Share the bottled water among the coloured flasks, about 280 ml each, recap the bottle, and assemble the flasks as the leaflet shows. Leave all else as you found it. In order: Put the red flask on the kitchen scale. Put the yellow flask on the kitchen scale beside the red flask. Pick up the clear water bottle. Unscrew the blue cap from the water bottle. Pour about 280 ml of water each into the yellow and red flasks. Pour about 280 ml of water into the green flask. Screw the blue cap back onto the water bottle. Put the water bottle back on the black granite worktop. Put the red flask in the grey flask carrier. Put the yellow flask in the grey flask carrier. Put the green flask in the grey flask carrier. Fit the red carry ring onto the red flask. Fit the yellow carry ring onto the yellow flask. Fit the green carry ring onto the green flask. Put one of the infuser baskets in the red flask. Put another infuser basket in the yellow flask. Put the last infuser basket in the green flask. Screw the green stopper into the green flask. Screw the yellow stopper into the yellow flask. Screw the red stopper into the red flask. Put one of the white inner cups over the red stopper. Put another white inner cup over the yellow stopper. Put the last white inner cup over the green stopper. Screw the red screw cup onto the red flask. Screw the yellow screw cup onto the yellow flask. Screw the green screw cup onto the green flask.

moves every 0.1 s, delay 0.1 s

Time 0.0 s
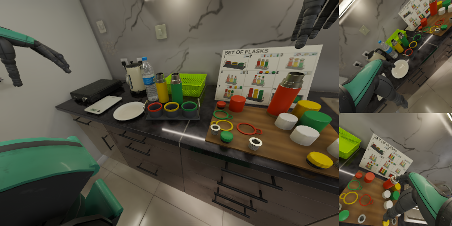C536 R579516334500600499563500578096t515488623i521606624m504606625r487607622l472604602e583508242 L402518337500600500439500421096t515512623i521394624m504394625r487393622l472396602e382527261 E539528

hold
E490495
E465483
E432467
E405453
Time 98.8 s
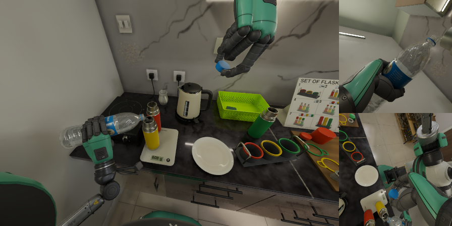C542 R532526319472591532532540414023t515527624i524565625m506566625r490543556l478542551e591499273 L436583325458500591492600496044t521483623i519421625m503426628r488423621l472420609e402590214 E510540

hold
hold
hold
hold
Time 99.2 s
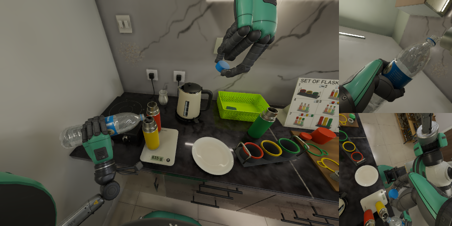C542 R532526319472591532532540414023t515527624i524565625m506566625r490543556l478542551e591499273 L436583325458500591492600496044t521483623i519421625m503426628r488423621l472420609e402590214 E510540

hold
hold
hold
hold
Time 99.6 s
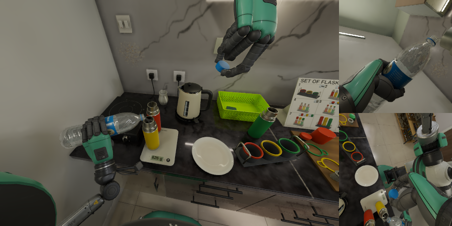C542 R532526319472591532532540414023t515527624i524565625m506566625r490543556l478542551e591499273 L436583325458500591492600496044t521483623i519421625m503426628r488423621l472420609e402590214 E510540

L500498500499500501500
L500497500
L500497499499500501500
hold
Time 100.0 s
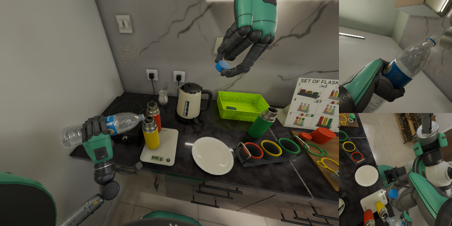C542 R532526319472591532532540414023t515527624i524565625m506566625r490543556l478542551e591499273 L436583325458500591491599496044t521483623i519421625m503426628r488423621l472420609e402589214 E510540

L501498499500500501500
hold
hold
hold
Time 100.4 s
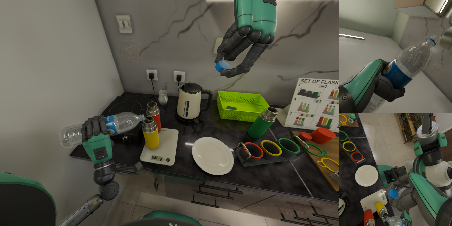C542 R532526319472591532532540414023t515527624i524565625m506566625r490543556l478542551e591499273 L436582325458499591490599496044t521483623i519421625m503426628r488423621l472420609e401589214 E510540

hold
hold
hold
hold
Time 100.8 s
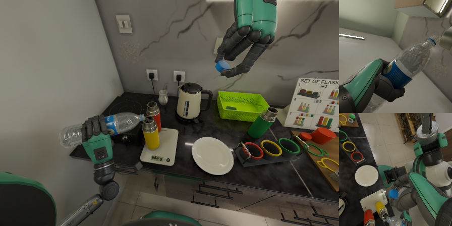C542 R532526319472591532532540414023t515527624i524565625m506566625r490543556l478542551e591499273 L436582325458499591490599496044t521483623i519421625m503426628r488423621l472420609e401589214 E510540

hold
hold
hold
hold
